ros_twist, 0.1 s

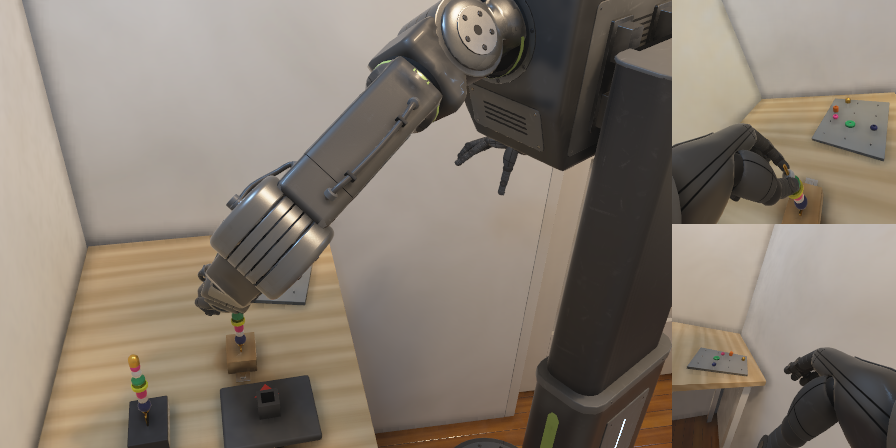R 279 -142 206, 19 47 -86, 91 25 34, 81, tips 13 -10 103, 18 89 104, 3 90 105, -11 90 102, -24 88 86. L 331 380 125, 8 -40 -91, -98 -19 0, 1, tips 14 -33 104, 12 -57 105, 6 -37 57, -8 -35 51, -18 -34 46. Base. Camera -451 785 882, 65 -51 -57, -62 -78 -1

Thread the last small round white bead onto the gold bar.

right_twist: {linear: {x: 0.000, y: 0.000, z: 0.000}, angular: {x: 0.00, y: 0.00, z: 0.00}}
right_gripper: {position: 0.081}
right_thumb: {thumb_x: 0.000, thumb_y: 0.000, thumb_z: 0.000}
right_index: {index_x: 0.000, index_y: 0.000, index_z: 0.000}
right_middle: {middle_x: 0.000, middle_y: 0.000, middle_z: 0.000}
right_ring: {ring_x: 0.000, ring_y: 0.000, ring_z: 0.000}
right_little: {little_x: 0.000, little_y: 0.000, little_z: 0.000}
left_twist: {linear: {x: 0.000, y: 0.000, z: 0.000}, angular: {x: 0.00, y: 0.00, z: 0.00}}
left_gripper: {position: 0.000}
left_thumb: {thumb_x: 0.000, thumb_y: 0.016, thumb_z: 0.001}
left_index: {index_x: -0.004, index_y: -0.020, index_z: 0.001}
left_middle: {middle_x: 0.000, middle_y: 0.000, middle_z: 0.000}
left_ring: {ring_x: 0.000, ring_y: 0.000, ring_z: 0.000}
left_little: {little_x: 0.000, little_y: 0.000, little_z: 0.000}
cmd_vel: {linear: {x: 0.000, y: 0.000}, angular: {z: 0.00}}
